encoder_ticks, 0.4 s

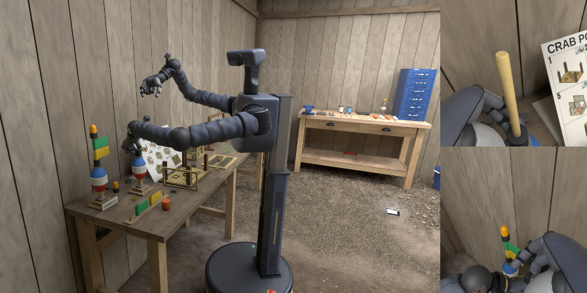R joints 98 40 -59 106 -101 78 -94, 539 -55 1295, 5 64 -77, 100 -9 0, 33, tips 15 14 124, 15 79 125, 7 44 74, -10 40 66, -21 39 60. L joints 80 15 -84 67 94 -46 23, 622 -90 994, -28 -41 -87, -83 55 1, 19, tips 15 -30 124, 24 -64 125, 5 -64 125, -10 -42 56, -22 -41 52. Torso joints 719. Base. Camera 376 1264 1428, -14 -95 -29, -99 14 2
3159,2506,1377,3256,897,2937,979,33,15,14,124,15,79,125,7,44,74,-10,40,66,-21,39,60,2953,2215,1098,2810,3121,1525,2305,19,15,-30,124,24,-64,125,5,-64,125,-10,-42,56,-22,-41,52,719,0,0,2048

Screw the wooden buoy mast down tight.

3159,2504,1377,3256,896,2937,979,33,14,14,124,15,79,125,7,44,74,-10,40,66,-21,39,60,2930,2134,1185,2623,3263,1373,1961,4,20,-66,108,21,-45,119,5,-47,117,-10,-43,56,-22,-42,51,719,0,0,2048
